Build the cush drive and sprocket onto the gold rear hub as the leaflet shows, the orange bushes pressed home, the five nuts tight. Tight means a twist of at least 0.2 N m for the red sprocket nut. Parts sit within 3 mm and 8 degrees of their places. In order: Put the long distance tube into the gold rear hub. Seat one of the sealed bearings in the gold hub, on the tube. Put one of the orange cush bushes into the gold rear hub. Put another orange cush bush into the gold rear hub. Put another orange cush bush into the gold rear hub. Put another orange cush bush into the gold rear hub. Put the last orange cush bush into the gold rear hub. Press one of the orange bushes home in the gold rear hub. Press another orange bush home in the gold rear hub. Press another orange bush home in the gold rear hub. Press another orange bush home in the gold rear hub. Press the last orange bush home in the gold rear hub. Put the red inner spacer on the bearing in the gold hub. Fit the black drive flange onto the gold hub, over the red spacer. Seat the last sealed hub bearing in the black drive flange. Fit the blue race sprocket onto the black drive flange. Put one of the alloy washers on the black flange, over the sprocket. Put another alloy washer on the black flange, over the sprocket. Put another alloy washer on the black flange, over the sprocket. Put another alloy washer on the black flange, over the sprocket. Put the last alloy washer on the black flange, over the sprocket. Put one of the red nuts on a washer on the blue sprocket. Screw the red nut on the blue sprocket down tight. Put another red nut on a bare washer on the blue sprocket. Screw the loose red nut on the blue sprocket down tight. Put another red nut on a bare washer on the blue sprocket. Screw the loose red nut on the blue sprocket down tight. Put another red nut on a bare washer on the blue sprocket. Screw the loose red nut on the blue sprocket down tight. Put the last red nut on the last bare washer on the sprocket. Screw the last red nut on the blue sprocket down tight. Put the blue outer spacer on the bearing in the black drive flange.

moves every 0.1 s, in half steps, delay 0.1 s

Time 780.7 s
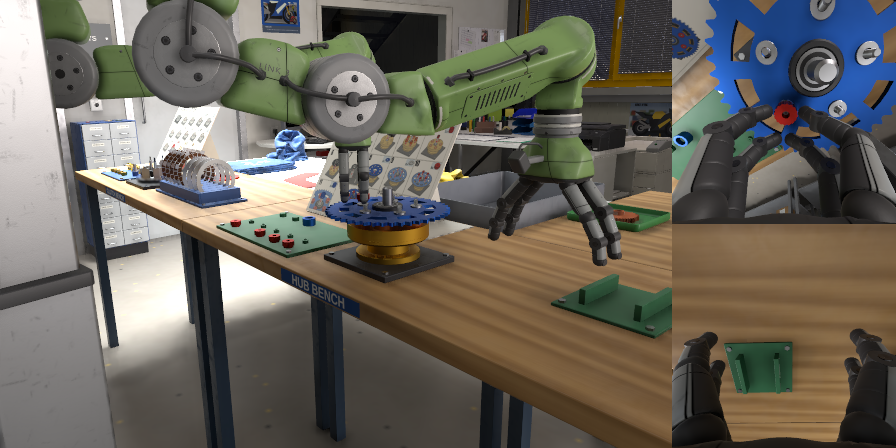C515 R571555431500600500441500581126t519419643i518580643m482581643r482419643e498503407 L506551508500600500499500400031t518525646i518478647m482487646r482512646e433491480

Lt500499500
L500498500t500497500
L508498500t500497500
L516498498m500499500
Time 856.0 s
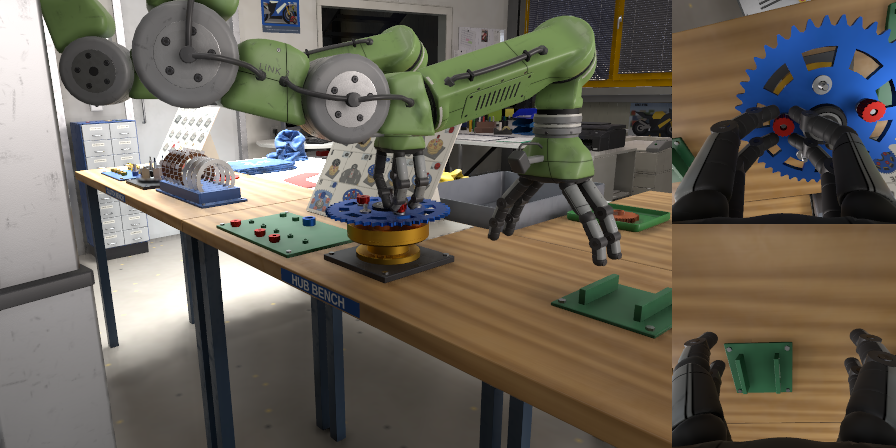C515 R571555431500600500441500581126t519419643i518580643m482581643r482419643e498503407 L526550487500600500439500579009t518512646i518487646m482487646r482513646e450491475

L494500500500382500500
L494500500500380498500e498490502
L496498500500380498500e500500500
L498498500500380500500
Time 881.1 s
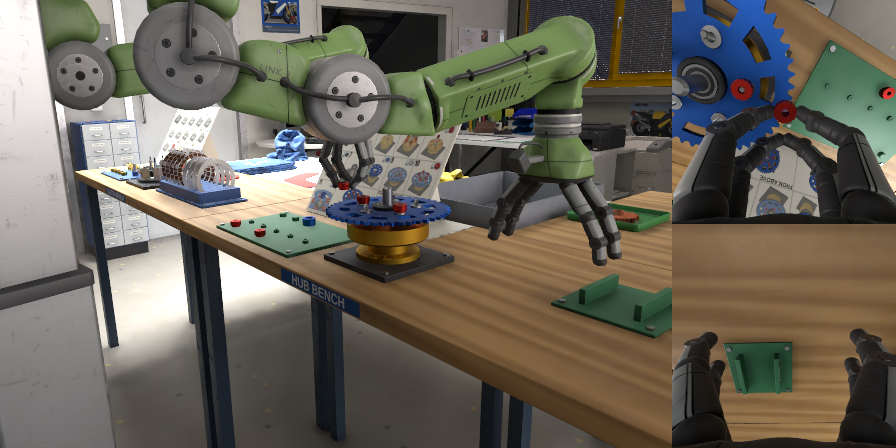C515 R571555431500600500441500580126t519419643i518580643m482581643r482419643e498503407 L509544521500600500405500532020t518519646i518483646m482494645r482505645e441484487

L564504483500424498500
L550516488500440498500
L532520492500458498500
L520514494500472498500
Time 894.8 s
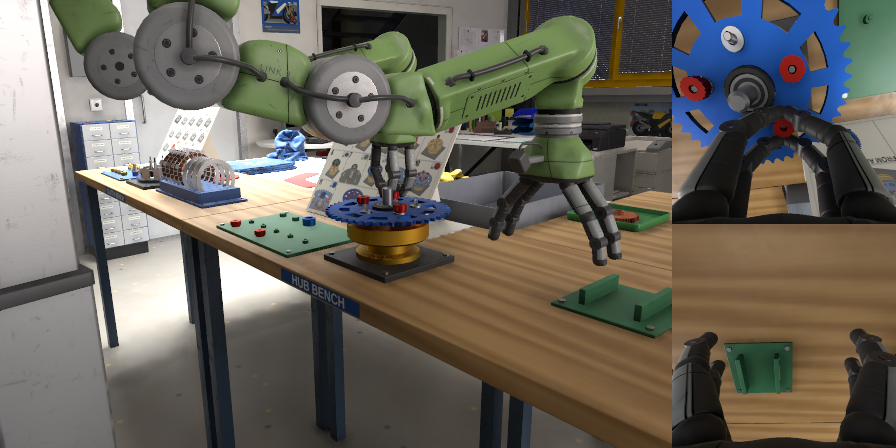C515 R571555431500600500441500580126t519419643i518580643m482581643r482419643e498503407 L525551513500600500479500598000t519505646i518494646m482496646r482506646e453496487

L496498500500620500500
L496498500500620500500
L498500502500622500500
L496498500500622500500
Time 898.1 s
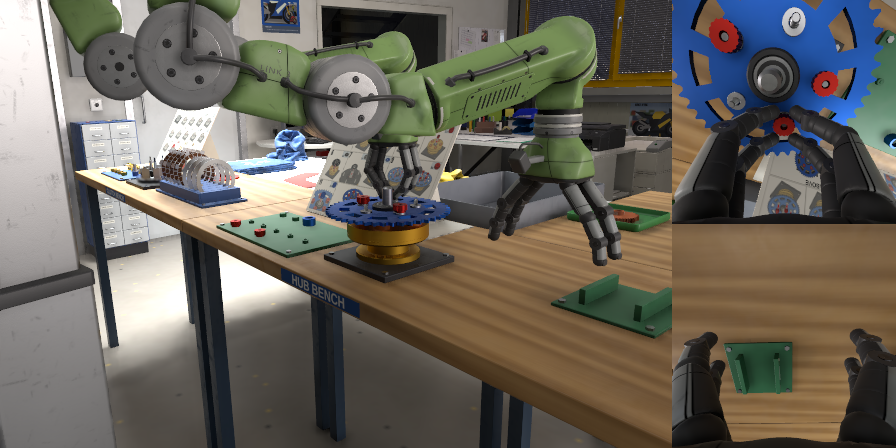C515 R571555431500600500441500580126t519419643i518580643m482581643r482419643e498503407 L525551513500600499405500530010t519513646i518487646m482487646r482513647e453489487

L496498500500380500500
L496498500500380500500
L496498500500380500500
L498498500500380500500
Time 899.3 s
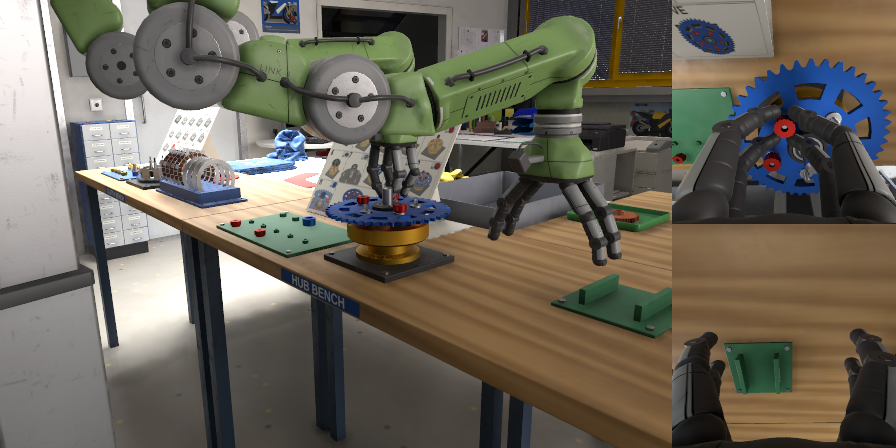C515 R571555431500600500441500580126t519419643i518580643m482581643r482419643e498503407 L525551513500600500571500430003t519509646i518490646m482490647r482509647e453480486

Lt500495500i500504500m500505500r500501500
L498498500500496500500i500504500
Lt500499500i500501500m500502500r500498500
Lt500494497i500508496m500509496r500489496
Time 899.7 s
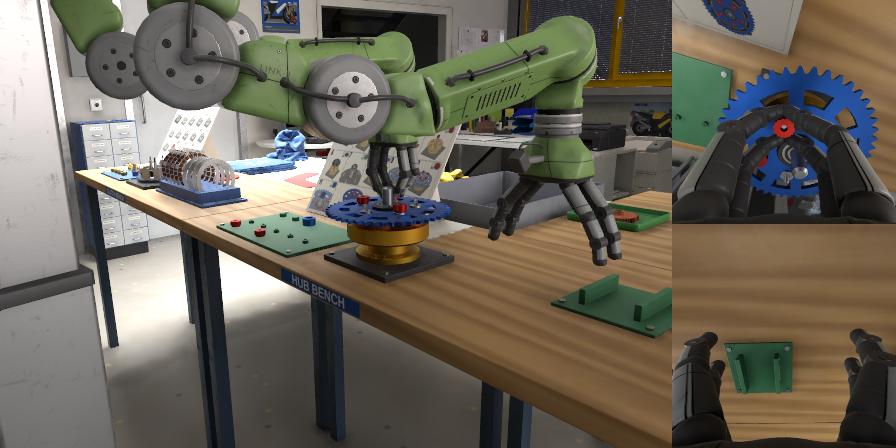C515 R571555431500600500441500580126t519419643i518580643m482581643r482419643e498503407 L525551513500600500579500438000t519506647i518492647m482493647r482509647e453480486

L496500500500508500500t500490495i500514493m500515492r500484493
L498500500500550500500t500488494i500517492m500518491r500482491
L498498500500594498500t500488494i500517492m500518491r500482491
L496498502500616498500t500488494i500518491m500518490r500481491
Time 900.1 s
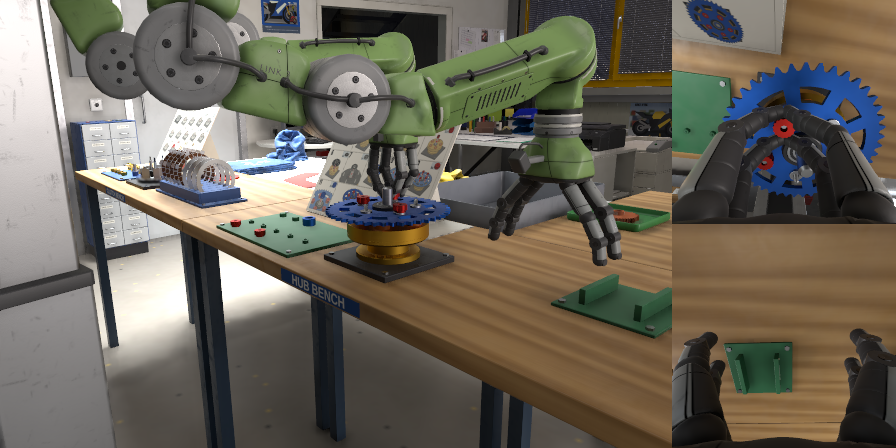C515 R571555431500600500441500580126t519419643i518580643m482581643r482419643e498503407 L525551513500600500552500415000t519505646i518494646m482495646r482506646e453482486

L496498502500620500500t500487493i500520489m500520489r500479489
L498498502500622500500t500485492i500522488m500522487r500477487
L498498500500620500500t499484491i500523487m500523486r500476486
L498498500500620498500
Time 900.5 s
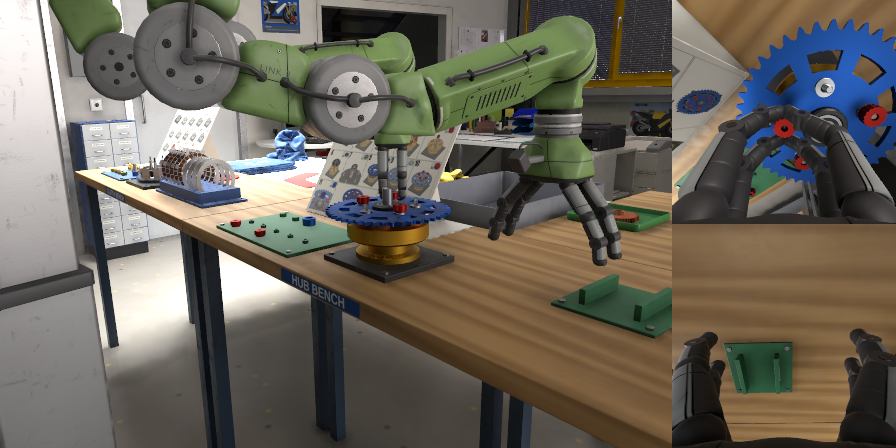C515 R571555431500600500441500580126t519419643i518580643m482581643r482419643e498503407 L525551513500600500466500406000t519504646i518494646m482496646r482506646e452486486

L496498500500622500500
L496498500500620500500m500523487r500476487
L498498500500620500500
L496498500500620500500
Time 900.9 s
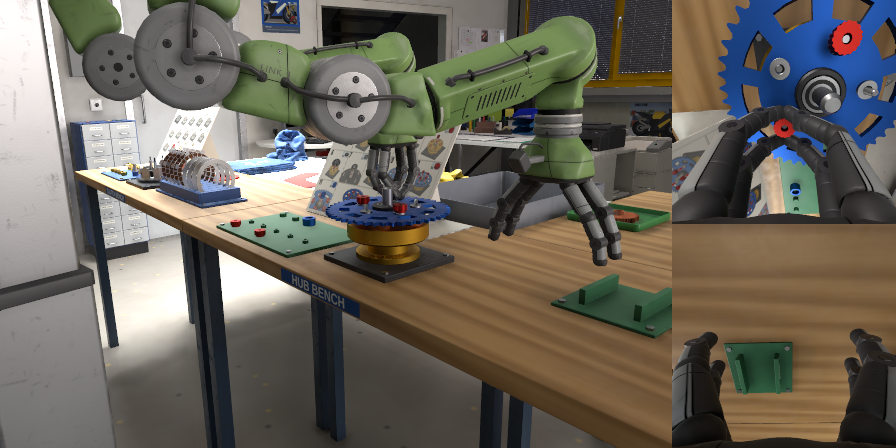C515 R571555431500600500441500581126t519419643i518580643m482581643r482419643e498503407 L525551513500600500405500469000t519504646i518494646m482496646r482506646e452489486

L496498500500620500500
L496498502500620500500
L496498502500620500500
L496498500500618500500
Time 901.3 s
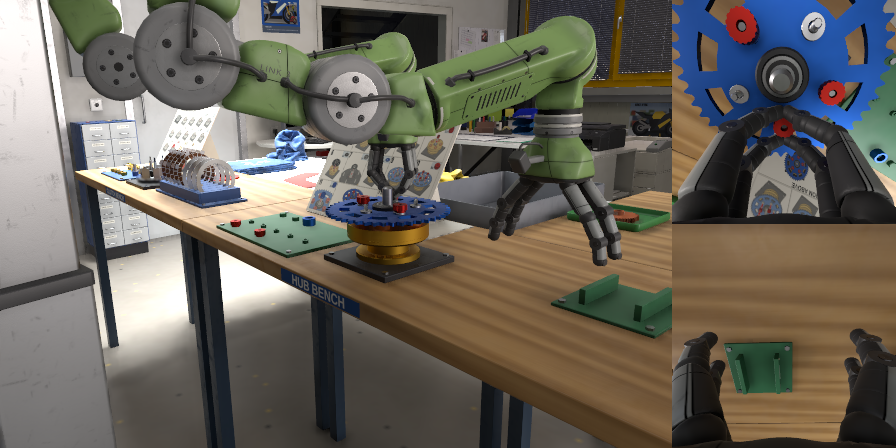C515 R571555431500600500441500581126t519419643i518580643m482581643r482419643e498503407 L525551513500600500416500555000t519504646i518494646m482495646r482505646e453493487

L498498502500618500500
L498498502500620500500
L496498500500620500500
L496498500500620500500
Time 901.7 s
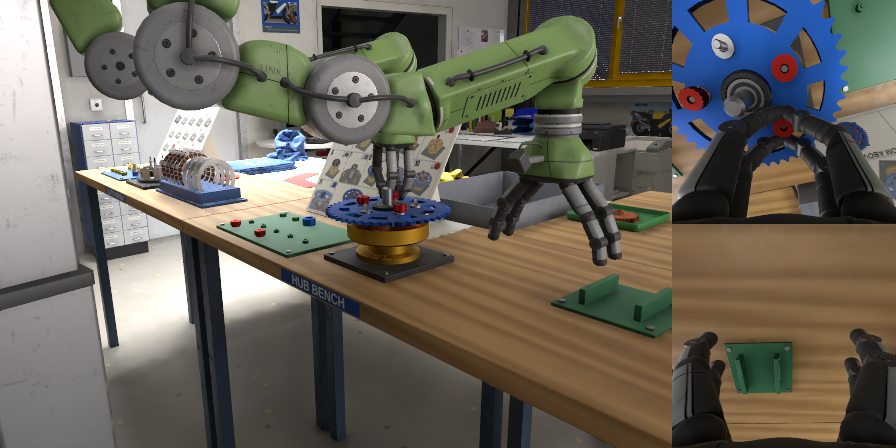C515 R571555431500600500441500580126t519419643i518580643m482581643r482419643e498503407 L525551513500600500490500599000t519504646i518494646m482495646r482505646e453496487

L498498502500622500500
L498498500500620500500
L496498500500620500500
L496498500500620500500
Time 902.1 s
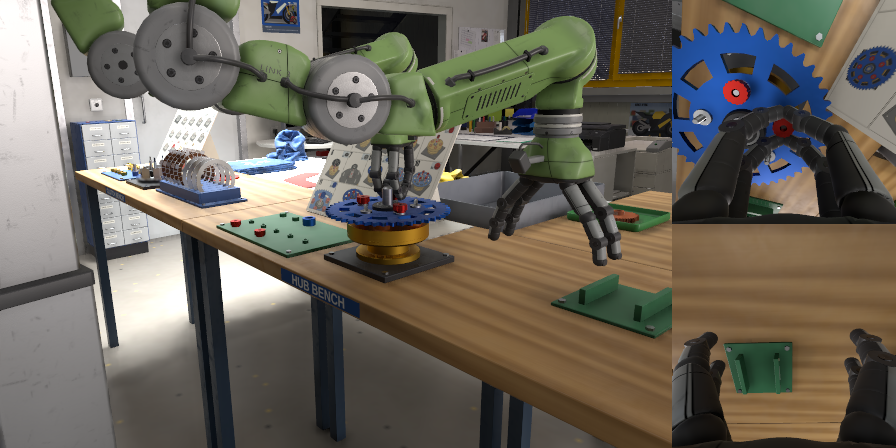C515 R571555431500600500441500580126t519419643i518580643m482581643r482419643e498503407 L525551513499600500571500570000t519504646i518494646m482495646r482505646e453499487

L496498500500620500500
L496498500500620500500
L496498502500614500500t500485492r500477487
L496498502500572498500t500490495i500516492m500516491r500484491
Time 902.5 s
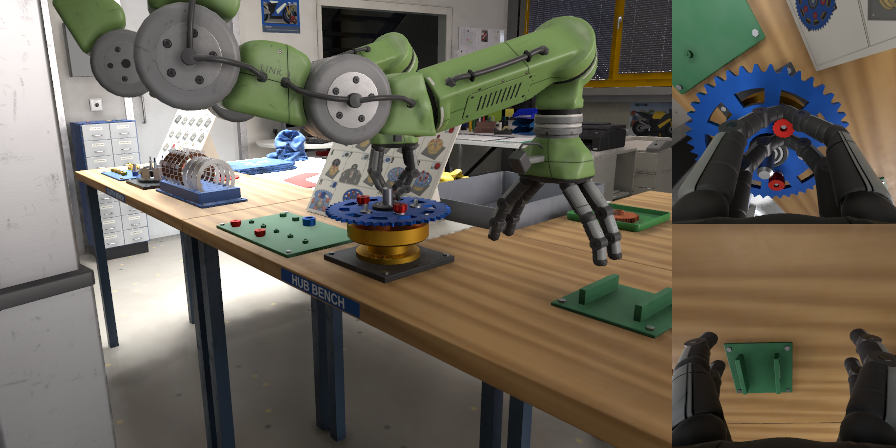C515 R571555431500600500441500581126t519419643i518580643m482581643r482419643e498503407 L525551513499600501599501489000t519504646i518494646m482495646r482505646e454501487

Lt500501498i500503497m500503497r500497497
L496498502500504500500t500508500i500494500m500493500r500506500
Lt500508501i500493501m500492501r500507501
L498498500
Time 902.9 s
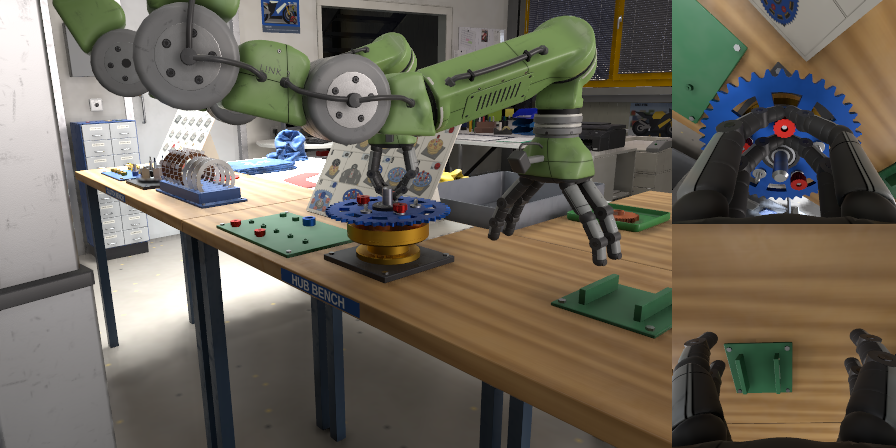C515 R571555431500600500441500580126t519419643i518580643m482581643r482419643e498503407 L525551513500600500598500478004t519511646i518491645m482491646r482509646e454502487

Lm500495501r500505501
Lm500498500
Lr500501500
hold
Lr500499500
L496498500500492500500
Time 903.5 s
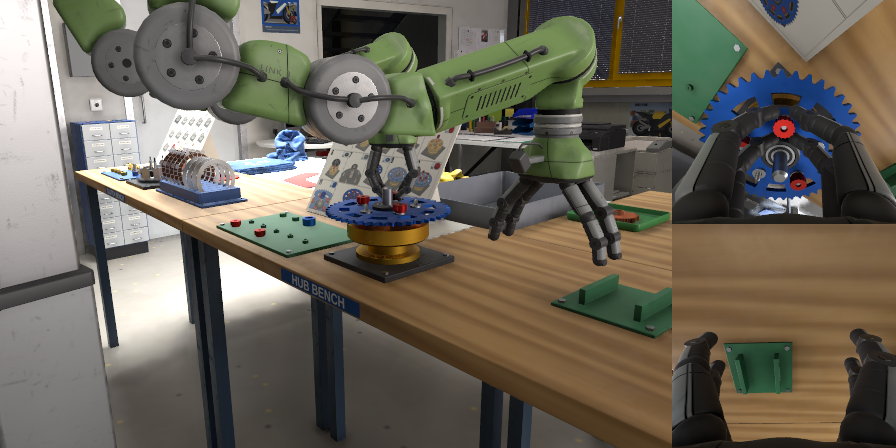C515 R571555431500600500441500580126t519419643i518580643m482581643r482419643e498503407 L525551513500600501598500478010t519513647i518487647m482487647r482514647e454502487

L496496500500450500500
L498496500500404500500
L498496500500384500500
L496498500500382500500
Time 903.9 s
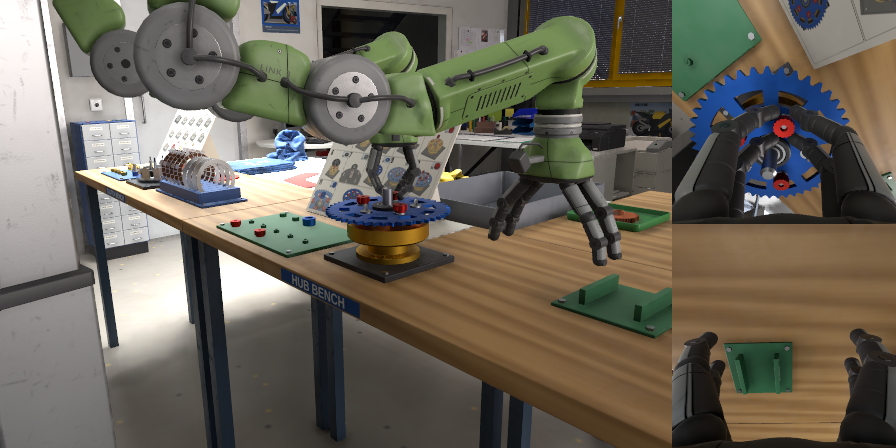C515 R571555431500600500441500580126t519419643i518580643m482581643r482419643e498503407 L525551513499600500597500526010t519513647i518487647m482487647r482513647e454499487

L496498500500380500500
L498498500500380498500
L496498498500380500500
L496498498500380500500
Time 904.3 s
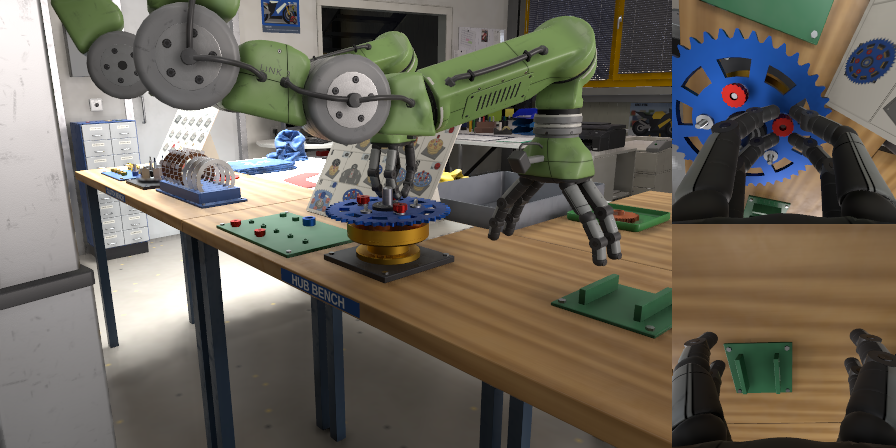C515 R571555431500600500441500580126t519419643i518580643m482581643r482419643e498503407 L525551513500600500541500591010t519513647i518487647m482487646r482513647e453496487

L498498500500380500500
L498498500500380500500e502486502
L496498500500380500500
L496498500500380500500
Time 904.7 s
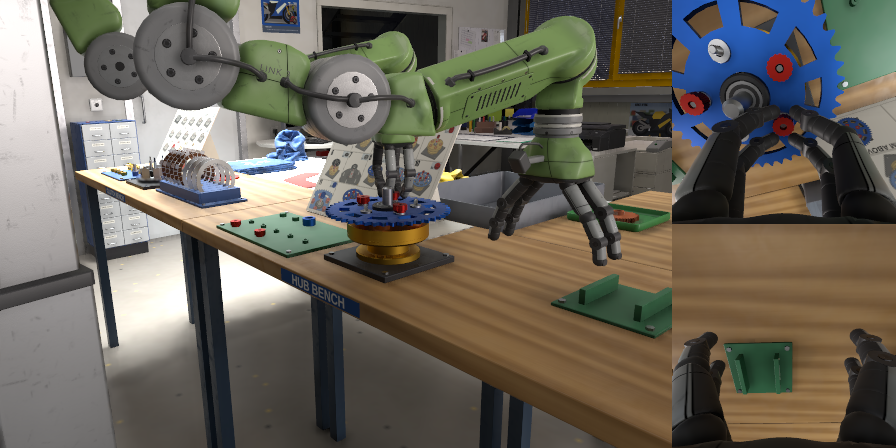C515 R571555431500600500441500580126t519419643i518580643m482581643r482419643e498503407 L525551513500600500454500589010t519513647i518487647m482487646r482513647e453492487

L496498500500378500500
L496498500500380500500
L496500500500382500500
L496500500500380500500
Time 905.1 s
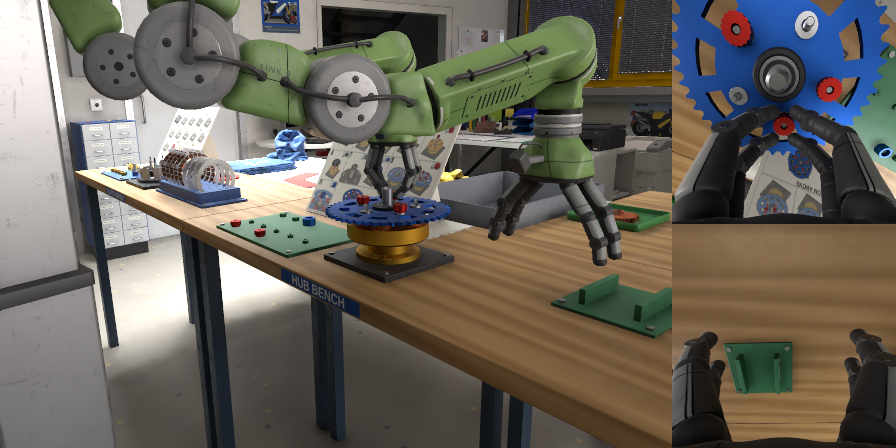C515 R571555431500600500441500580126t519419643i518580643m482581643r482419643e498503407 L525551513500600500402500520010t519513647i518487647m482487646r482513647e453488487

L498498500500380500500
L498496500500380500500
L496498500500380500500
L496498500502380498500
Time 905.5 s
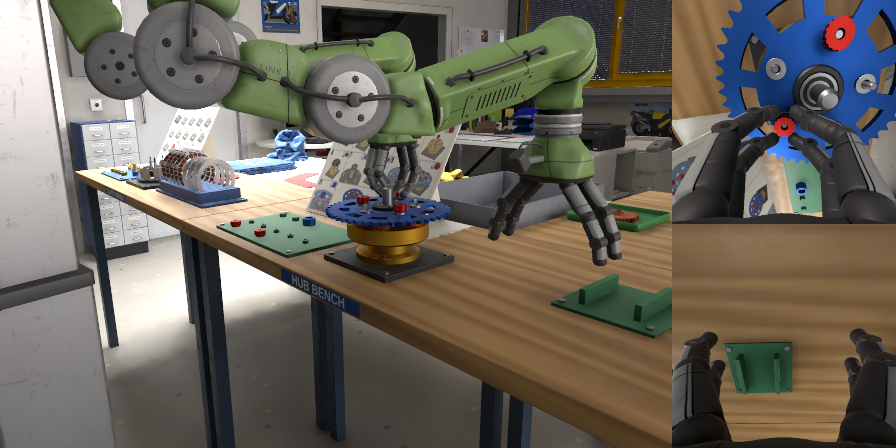C515 R571555431500600500441500580126t519419643i518580643m482581643r482419643e498503407 L525551513500600499424499435010t519513647i518487647m482487646r482513647e453483487

L496498500502380498500
L496498498500382500500
L498498498500380500500
L498498500500380500500t500497500i500503500m500502500r500497500
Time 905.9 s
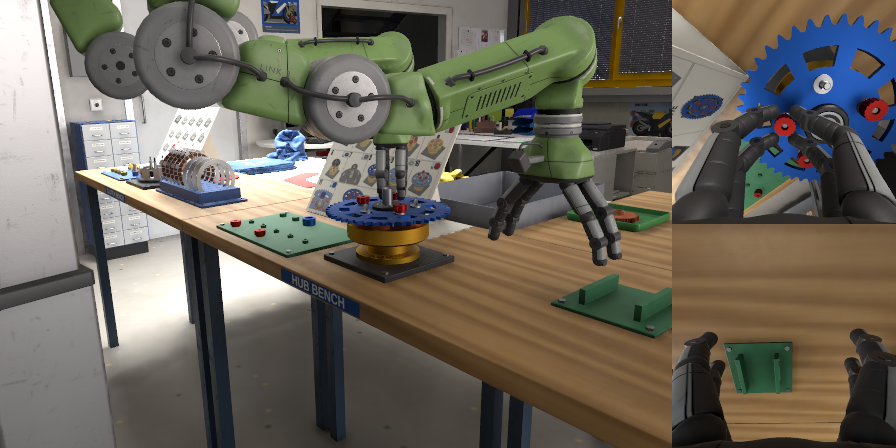C515 R571555431500600500441500580126t519419643i518580643m482581643r482419643e498503407 L525551513500600500503500400010t519513647i518487647m482487646r482513647e453480486

L498500500500380498500t500494500i500505500m500505500r500495500
L496502500500388500500i500505500r500495500
L496502498500430500500t500494500i500505500m500505500r500499500
L498498500500474500500t500496500i500505500m500505500r500501500
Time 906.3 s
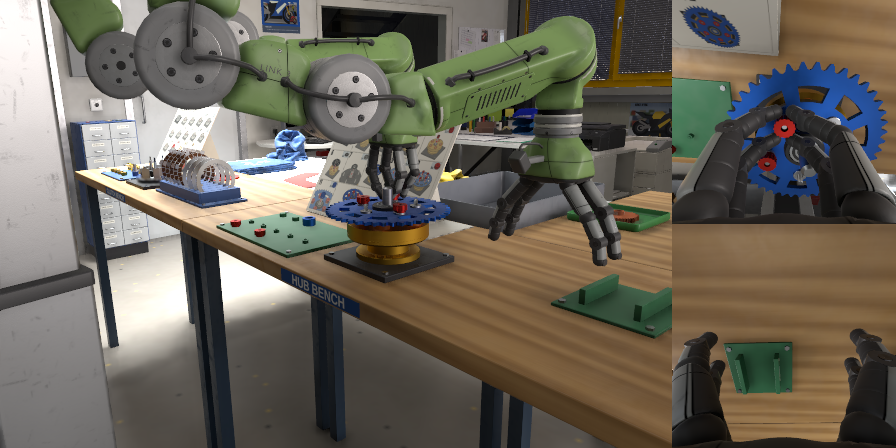C515 R571555431500600500441500580126t519419643i518580643m482581643r482419643e498503407 L525551513500600500575500434000t519508647i518491647m482491647r482509647e453480486

Lt500499499i500501499m500501499r500498499e498552502
Lt500493497i500509496m500509496r500489496e498552498
L496500500t500491495i500513493m500512494r500485494
Li500513495r500487495
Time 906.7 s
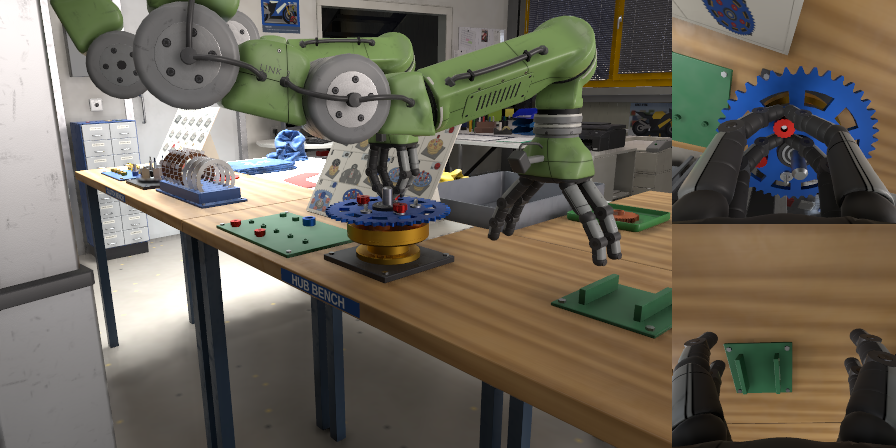C515 R571555431500600500441500580126t519419643i518580643m482581643r482419643e498503407 L525551513500600500579500438000t519505646i518493646m482493646r482507646e453480486

L496498500500508500500t500491496i500513494m500512495r500487495
L498498500500550500500t500490495i500516493m500514493r500485493
L498498502500596498500t500488494i500518491m500516492r500483491
L496498502500616498500t499487493i500519490m500517491r500482490
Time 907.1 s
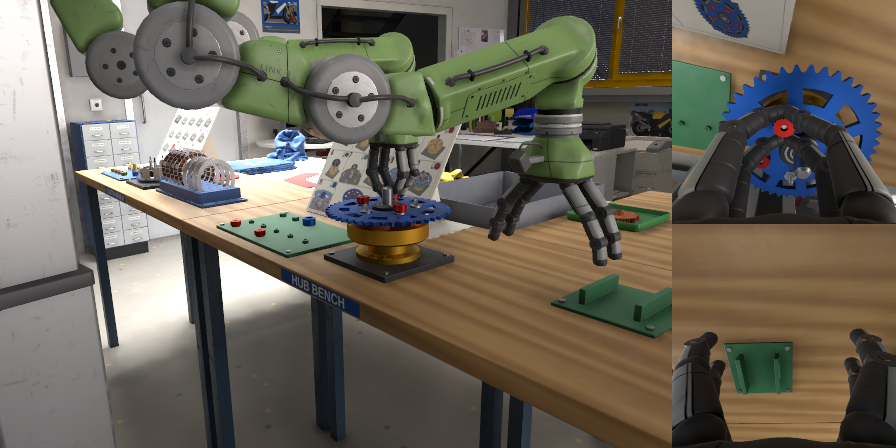C515 R571555431500600500441500581126t519419643i518580643m482581643r482419643e498503407 L525551513500600500560500420000t519505646i518494646m482494646r482506646e452482486

L496498502500618500500t499486493i500521489m500519490r500480489
L498500500500620500500t499484492i500523487m500521488r500478488
L498500500500622500500t500483491i500524486m500522487r500477487
L496500500500620500500
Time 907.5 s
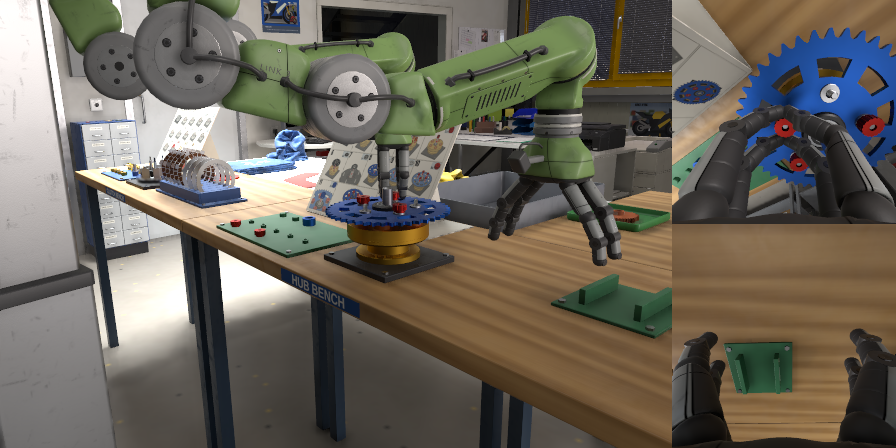C515 R571555431500600500441500580126t519419643i518580643m482581643r482419643e498503407 L525551513500600500476500403000t519504646i518494646m482495645r482505646e452486487

L496498500500620500500t500484491
L496500500500620500500m500522488
L496500500500620500500
L494498500500620500500
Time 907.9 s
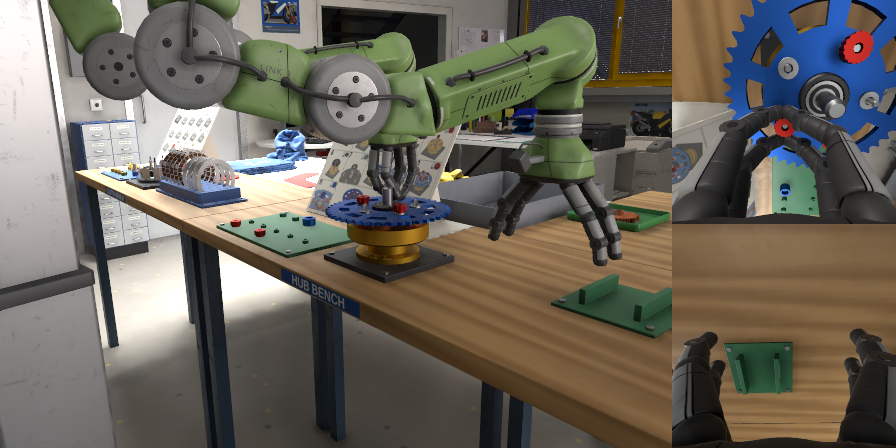C515 R572555431500600500441500581126t519419643i518580643m482581643r482419643e498503407 L526551513500600500409500458000t519504646i518494646m482495645r482505646e452489486

L494498500500620500500
L496500500500620500500
L496500502500620500500
L496498502500620500500
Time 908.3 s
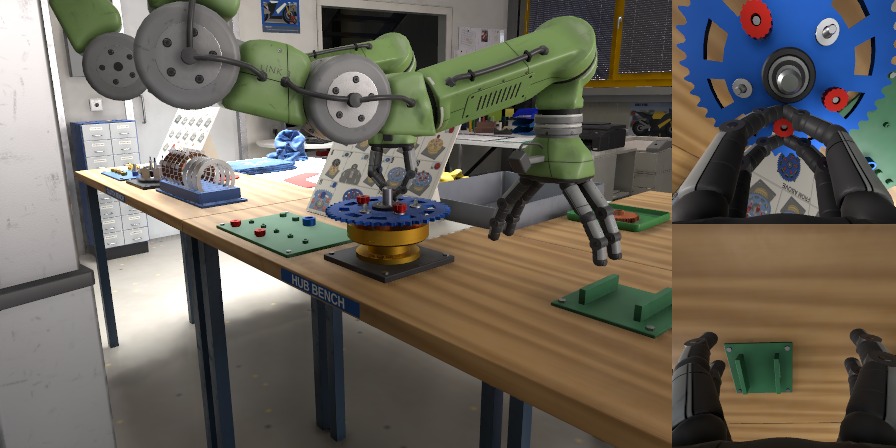C515 R571555431500600500441500581126t519419643i518580643m482581643r482419643e498503407 L525551513500600500411500545000t519504646i518494646m482495645r482505646e453493486

L496498502500620500500
L498500500500622500500
L498500500500620500500
L496498500500620500500
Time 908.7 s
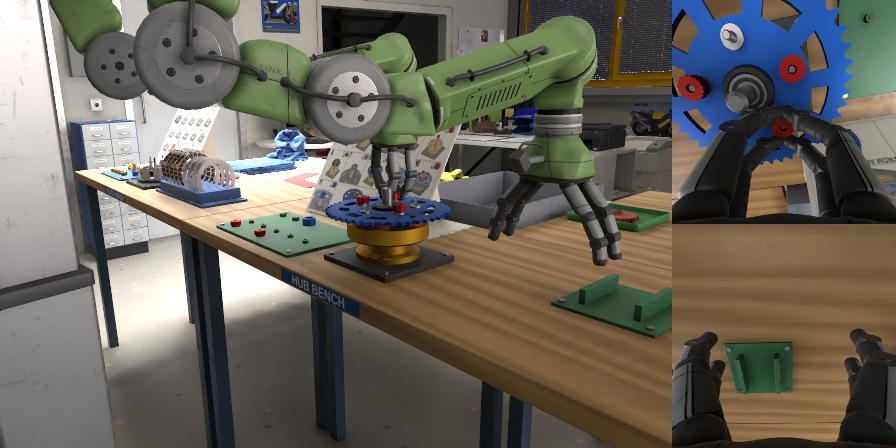C515 R571555431500600500441500580126t519419643i518580643m482581643r482419643e498503407 L525551513500600500479500598000t519504646i518494646m482495645r482505646e453496487

L496498500500620500500
L496500500500620500500
L496500500500620500500
L496498500500620500500
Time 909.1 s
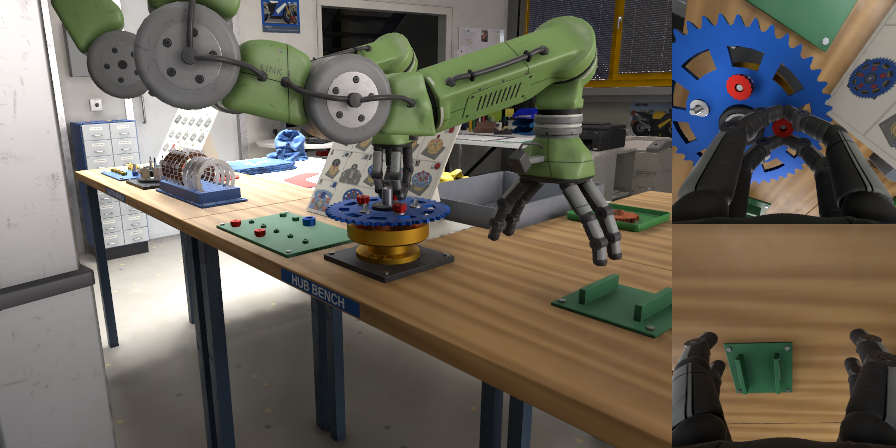C515 R572555431500600500441500580126t519419643i518580643m482581643r482419643e498503407 L525551513499600500564500577000t519504646i518494646m482495645r482505646e453499487

L496498500500620500500
L496500500500620500500
L496500502500612498500
L496498502500570498500t499490494i500517491m500515492r500484491
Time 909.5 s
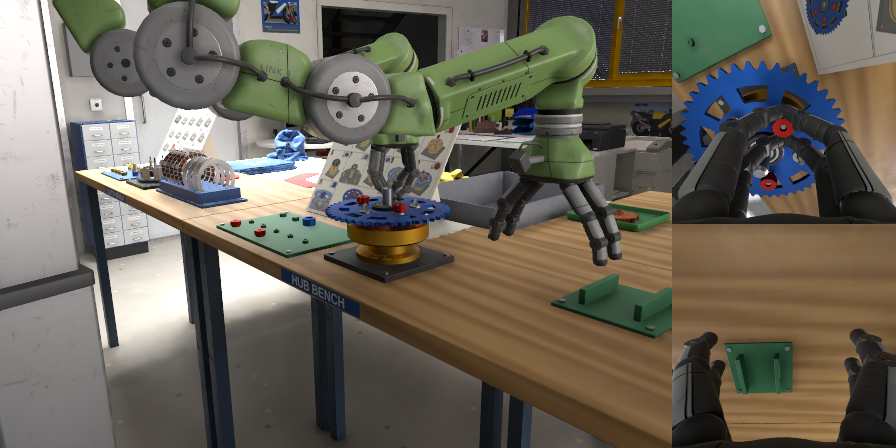C515 R571555431500600500441500581126t519419643i518580643m482581643r482419643e498503407 L525551513499600500600501499000t519504646i518494646m482495645r482505646e454501487

L496498502500526500500t499501499i500504497m500502498r500497498
Lt500508501i500494500m500493501r500507501
Lt500508501i500493501m500492502r500507501
Lm500493501
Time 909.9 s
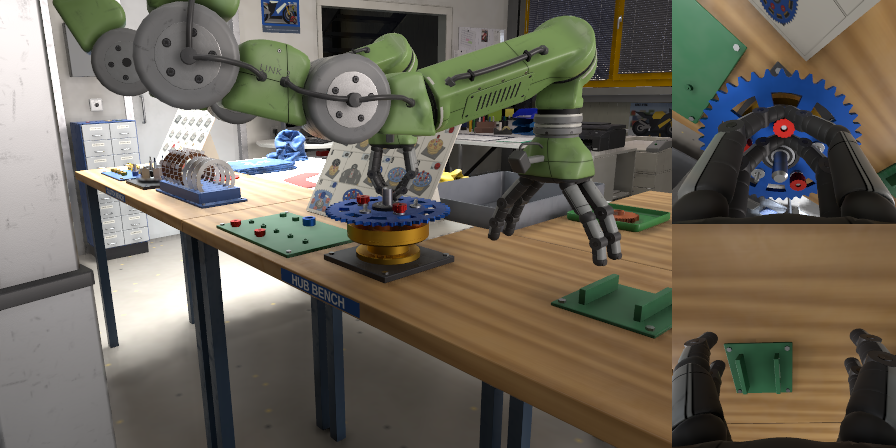C515 R571555431500600500441500580126t519419643i518580643m482581643r482419643e498503407 L525551513500600500597500478001t518509646i518492646m482492646r482508646e454502487

Lm500495501r500505501
Lm500498500r500503500
Li500499500r500501500
Lm500501500r500499500
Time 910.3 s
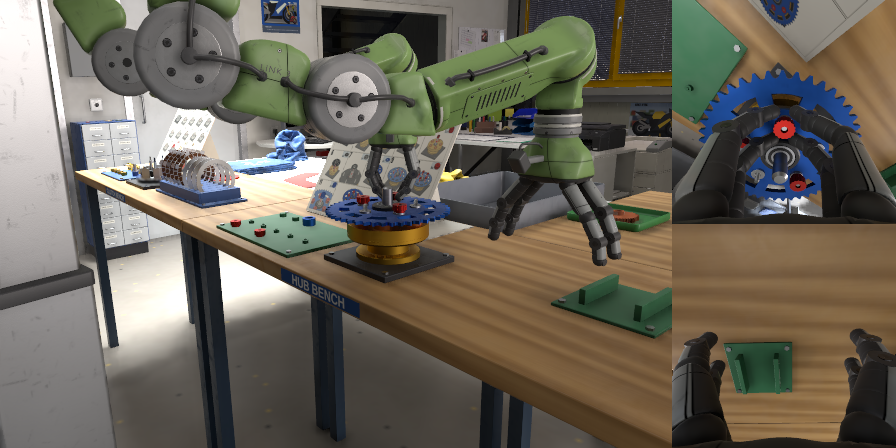C515 R571555431500600500441500580126t519419643i518580643m482581643r482419643e498503407 L525551513500600500598500478010t519513647i518487647m482487647r482513647e454502487

Lr500499500
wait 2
L496496500500450500500
L496492500500400500500
L496494498500380500500
